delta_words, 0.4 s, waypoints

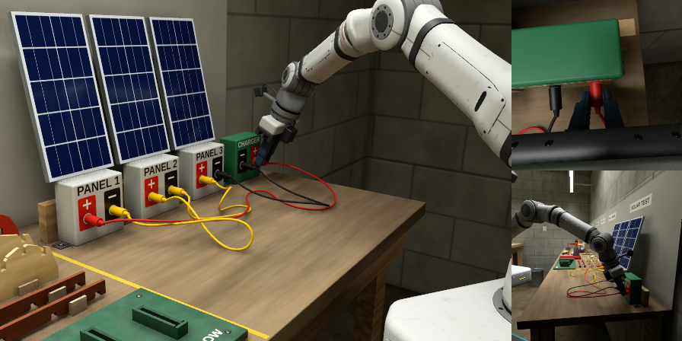R 27 323 1286, -35 91 22, 55 1 83, 16. Camera 375, 1 26 96, 100 -3 0

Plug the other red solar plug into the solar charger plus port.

R right 1 tipaway 0 open 17
